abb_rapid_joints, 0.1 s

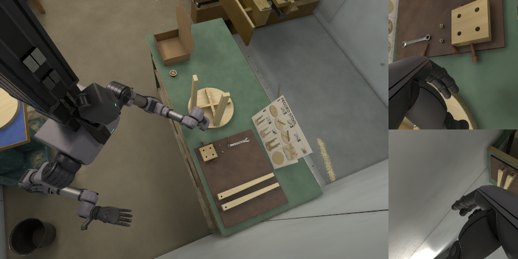R joints -50 15 135 0 26 -172, 310 -285 1244, 53 17 83, 81 18 -56, 96, tips 15 -12 123, 26 105 124, 5 106 125, -16 106 122, -40 102 103. L joints 4 26 106 14 -98 -5, 406 443 992, -43 26 -87, -90 2 45, 45, tips 15 -17 124, 23 -77 125, 5 -77 126, -13 -76 121, -34 -77 109. Torso joints 609. Base. Camera 594 -189 2409, -13 38 -92, 90 43 5
T_ROB_R: MoveAbsJ [-49.9,15.2,134.6,0.0,25.5,-172.3], vmax, fine, tool0;
T_ROB_R: g_MoveTo 96.0;
T_ROB_R: Set_thumb [15.1,-12.1,123.1];
T_ROB_R: Set_index [25.9,105.4,124.4];
T_ROB_R: Set_middle [5.0,106.3,125.3];
T_ROB_R: Set_ring [-16.1,106.2,121.7];
T_ROB_R: Set_little [-39.7,102.0,103.2];
T_ROB_L: MoveAbsJ [4.3,25.6,106.0,14.1,-98.3,-4.6], vmax, fine, tool0;
T_ROB_L: g_MoveTo 44.8;
T_ROB_L: Set_thumb [15.0,-16.9,124.4];
T_ROB_L: Set_index [23.2,-76.7,125.5];
T_ROB_L: Set_middle [5.0,-76.7,125.8];
T_ROB_L: Set_ring [-13.4,-76.4,121.1];
T_ROB_L: Set_little [-34.3,-76.6,109.2];
Set_torso [608.6];
Set_base [0.0,0.0,0.0];

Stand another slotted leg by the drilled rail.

T_ROB_R: MoveAbsJ [-49.3,14.7,134.3,-1.0,25.3,-171.3], vmax, fine, tool0;
T_ROB_R: Set_thumb [15.0,-12.0,123.1];
T_ROB_R: Set_ring [-16.1,106.2,121.8];
T_ROB_L: MoveAbsJ [4.7,25.6,105.6,14.1,-98.3,-4.7], vmax, fine, tool0;
T_ROB_L: g_MoveTo 44.7;
T_ROB_L: Set_thumb [15.4,-16.7,124.3];
T_ROB_L: Set_index [23.3,-77.2,125.5];
T_ROB_L: Set_ring [-13.7,-76.4,121.1];
T_ROB_L: Set_little [-34.1,-76.4,109.1];
Set_base [7.3,3.5,-0.6];
